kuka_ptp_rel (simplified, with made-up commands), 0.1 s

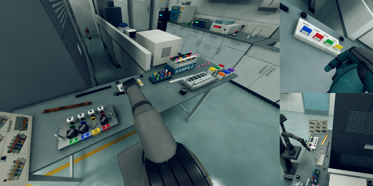R joints 34 -28 31 132 -1 38 30, 394 -13 129, 2 4 -100, 86 -50 -1, 35, tips 12 7 104, 12 72 105, 5 37 62. Torso joints 491. Base. Camera 11 123 584, 62 -31 -72, -45 -89 0

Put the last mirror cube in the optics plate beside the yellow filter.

PTP_REL {A1 2.23, A2 1.61, A3 -1.38, A4 -0.85, A5 -1.27, A6 -0.54, A7 0.21}
